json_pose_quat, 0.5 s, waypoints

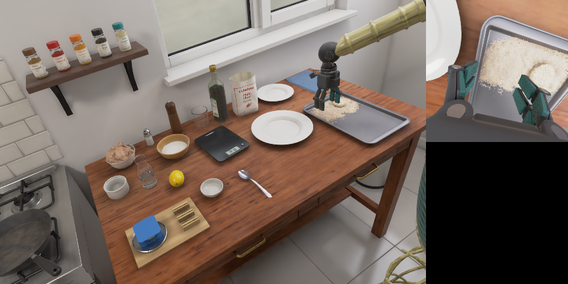R 498 -682 929, -5 4 -100, -51 -86 -1, 82. Base. Camera 292 495 1632, 48 -64 -60, -85 -49 -16
{"arm": {"position": [0.498, -0.682, 0.929], "rotation": [0.013, -0.964, 0.265, 0.027], "gripper": 0.082}, "base": [0.000, 0.000, 0.000]}

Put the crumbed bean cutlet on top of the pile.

{"arm": {"position": [0.457, -0.782, 0.922], "rotation": [0.005, -0.963, 0.269, 0.001], "gripper": 0.079}}
